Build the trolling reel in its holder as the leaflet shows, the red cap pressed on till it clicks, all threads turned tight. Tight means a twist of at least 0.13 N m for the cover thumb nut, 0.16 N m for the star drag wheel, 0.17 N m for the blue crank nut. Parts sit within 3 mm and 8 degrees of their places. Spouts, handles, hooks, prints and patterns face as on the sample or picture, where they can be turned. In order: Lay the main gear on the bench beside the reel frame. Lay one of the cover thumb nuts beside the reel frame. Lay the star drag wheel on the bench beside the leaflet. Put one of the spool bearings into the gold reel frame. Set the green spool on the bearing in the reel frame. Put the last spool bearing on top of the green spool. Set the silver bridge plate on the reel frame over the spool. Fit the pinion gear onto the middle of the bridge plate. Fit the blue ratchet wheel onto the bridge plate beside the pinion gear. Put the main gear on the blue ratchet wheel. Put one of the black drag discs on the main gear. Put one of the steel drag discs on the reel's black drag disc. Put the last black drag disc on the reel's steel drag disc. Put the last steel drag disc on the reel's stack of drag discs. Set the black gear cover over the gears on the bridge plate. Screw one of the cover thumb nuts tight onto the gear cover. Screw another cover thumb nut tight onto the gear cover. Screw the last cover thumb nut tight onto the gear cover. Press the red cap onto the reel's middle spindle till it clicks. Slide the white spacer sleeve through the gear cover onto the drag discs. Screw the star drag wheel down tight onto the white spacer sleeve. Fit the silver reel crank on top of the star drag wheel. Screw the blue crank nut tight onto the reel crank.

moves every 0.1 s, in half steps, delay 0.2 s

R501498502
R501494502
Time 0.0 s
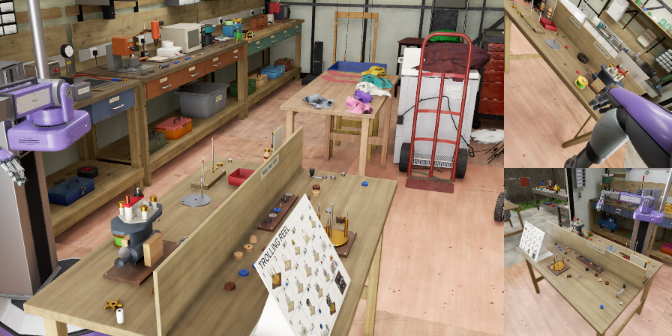C521 R301670661500600500599500490093t515490622i521603619m504605623r487605619l472601598e276622685

R501484502e500486500
R501478502e500478500
R501480502
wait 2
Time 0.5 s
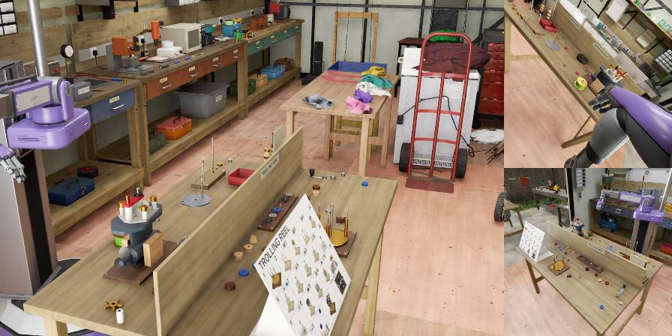C521 R301667661500600500599500489093t515490622i521603619m504605623r487605619l472601598e276619685

hold
hold
R524496509
R549494520
R578490533
R592488541
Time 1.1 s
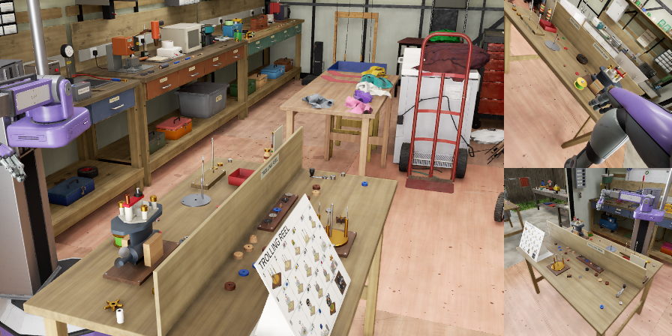C521 R301666661500600500599500489093t515490622i521603619m504605623r487605619l472601598e277618686

R603488543
R603488543
R603486543
R603486543
R603486543
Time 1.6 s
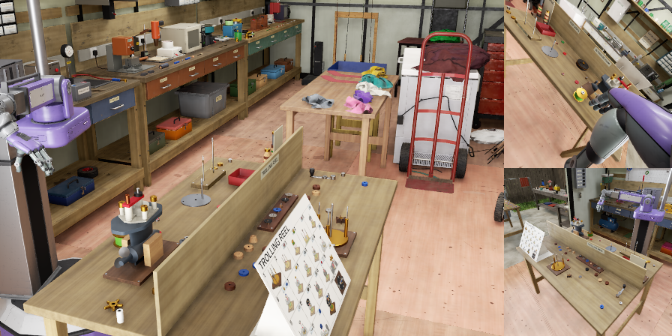C521 R324664670499600500599501489093t515490622i521603619m504605623r487605619l472601598e295616695

R603486543
R601486544
R600486543
R602488542
R603490543
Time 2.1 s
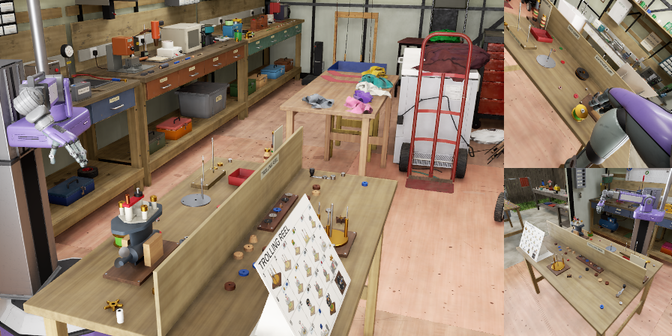C521 R349661681499600500599501489093t515490622i521603619m504605623r487605619l472601598e315614704

R603492543
R597496542
R580498532
R559500525
R532500514
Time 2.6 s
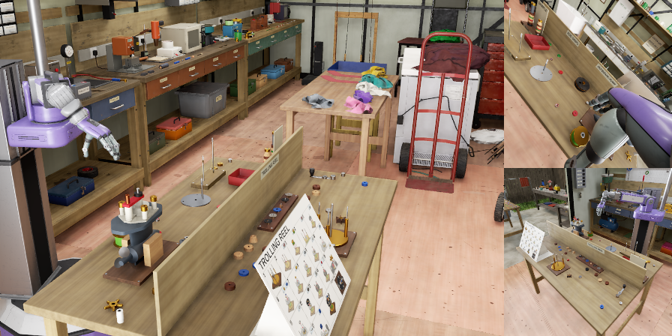C521 R372659690499600500599501489093t515490622i521603619m504605623r487605619l472601598e336612713

hold
hold
hold
hold
hold
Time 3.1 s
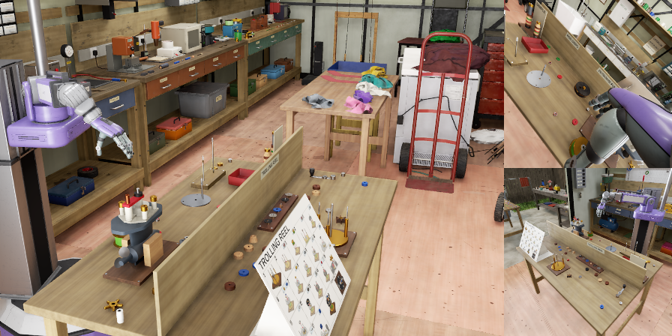C521 R383659695500600500599500489093t515490622i521603619m504605623r487605619l472601598e342612715

Ri499500500m500494501r500499500
Ri497500500m500474499r500482503l500494503
Ri495500500m501446484r501452496l501474507
Rm502441468r502437476l507445495
Ri497500500m502458466r503447462l509440475
Rr503470462l508458467
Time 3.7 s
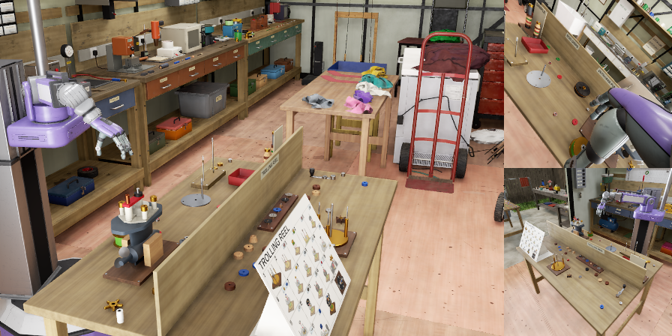C521 R382659695500600500599500489080t515490622i518603619m505566617r488574621l472586604e342612715

Rm501495490r501490482l504483476
Rr501498495l502496489
Rr500499497l501499496
Rr501499495l501499497 B501496499
B504488496
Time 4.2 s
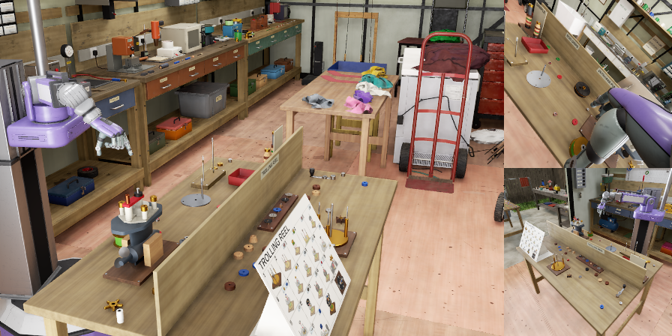C521 R382659695500600500599500489065t515490622i516603619m506537588r491532583l481533573e342612715

B507479493
Rr500500499 B509471490
B511463488
B513456486
B515449484
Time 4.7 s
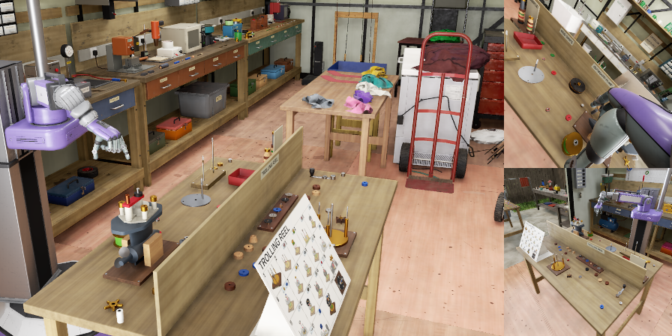C521 R382659683500600500599500487065t515490622i516603619m506537587r492531578l482532571e342612706

B517442481
B519438480
B520434479
B520431478
B520429477
